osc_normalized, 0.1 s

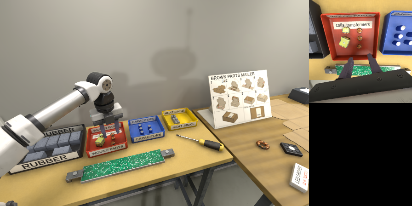R 713 70 941, 0 0 -100, 32 -95 0, 42. Base. Camera 258 -19 1338, 84 -18 -51, -21 -98 0

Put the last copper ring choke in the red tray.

[-0.066, -0.021, 0.095, 0.000, -0.005, -0.001, -0.37, 0.000, 0.000, 0.000]
